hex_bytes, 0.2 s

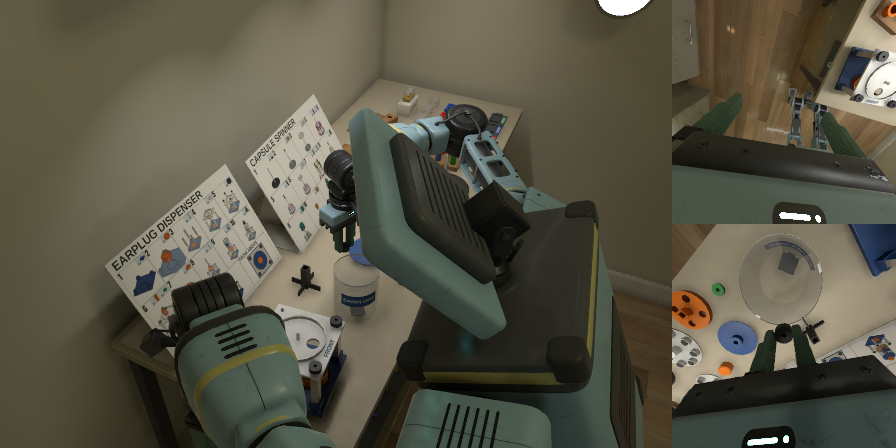R 25 877 1004, 1 100 0, -76 1 -65, 24. L -142 692 440, 0 100 1, 37 -1 93, 110. Base. Camera 1048, 0 63 78, 100 -1 0

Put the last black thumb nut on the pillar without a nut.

800800800800800800DF58008008008008008000008288717E6
